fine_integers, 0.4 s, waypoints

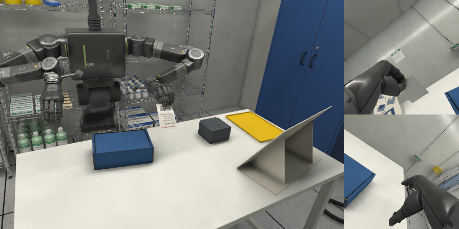R 431 -212 178, 26 -3 -97, 96 -10 26, 96, tips 15 -12 123, 21 101 126, 4 106 126, -13 107 122, -28 101 104. L 478 212 210, 86 -2 -52, -52 1 -86, 0, tips 15 -41 123, 21 -52 125, 4 -51 125, -12 -49 120, -28 -49 110. Base. Camera 1394 -168 658, -81 37 -45, 39 92 6
43146,-21223,17776,21849,19640,2600,9600,1499,-1219,12298,2085,10136,12558,383,10624,12560,-1259,10687,12164,-2770,10088,10411,47784,21165,20997,-15813,16159,-9097,0,1543,-4119,12319,2067,-5212,12511,357,-5137,12499,-1198,-4859,12049,-2785,-4899,10964,0,0,0

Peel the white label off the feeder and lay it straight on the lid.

43181,-21284,17771,21837,19637,2630,9600,1504,-1193,12353,2102,10540,12420,388,10590,12550,-1252,10708,12195,-2827,10381,10274,48168,9505,20148,-15333,16431,-9587,0,1543,-5119,12019,2003,-4486,12228,417,-4775,12330,-1198,-4864,12047,-2769,-4985,10962,4,-4,-2
